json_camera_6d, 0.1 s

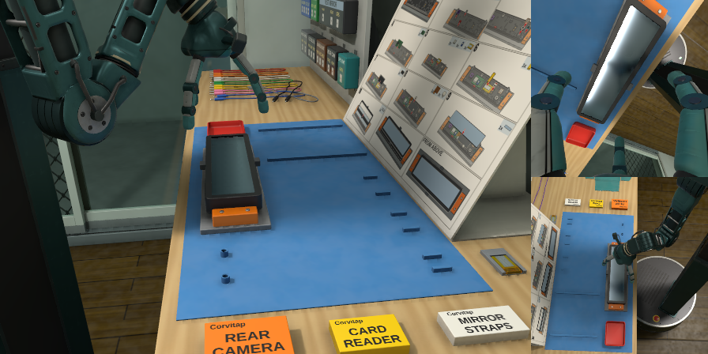R -88 -122 814, 3 92 40, -100 6 -7, 148, tips 0 -84 152, 73 42 152, -74 43 152. Base. Camera 370, -2 -91 -41
{"arm": {"position": [-0.088, -0.122, 0.814], "rotation": [0.092, 0.398, -0.913, -0.995, 0.061, -0.074], "gripper": 0.148, "thumb": [0.000, -0.084, 0.152], "index": [0.073, 0.042, 0.152], "middle": [-0.074, 0.043, 0.152]}, "base": [0.000, 0.000, 0.000]}

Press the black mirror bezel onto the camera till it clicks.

{"arm": {"position": [-0.089, -0.141, 0.805], "rotation": [0.092, 0.397, -0.913, -0.995, 0.061, -0.074], "gripper": 0.148, "thumb": [0.000, -0.084, 0.152], "index": [0.073, 0.043, 0.152], "middle": [-0.074, 0.042, 0.152]}, "base": [0.000, 0.000, 0.000]}
